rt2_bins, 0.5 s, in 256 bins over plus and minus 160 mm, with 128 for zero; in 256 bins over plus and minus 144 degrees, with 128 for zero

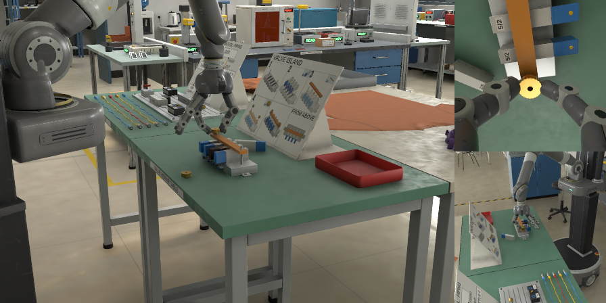R 661 147 890, 0 0 -100, -86 51 0, 21, tips 0 -23 175, 30 112 166, 0 21 178, -30 107 171. Camera -410 -1048 1289, 65 70 -29, 73 -69 -1

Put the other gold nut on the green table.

0 128 128 131 128 128 151 245 128 128 128 128 119 133 128 128 128 128 123 131
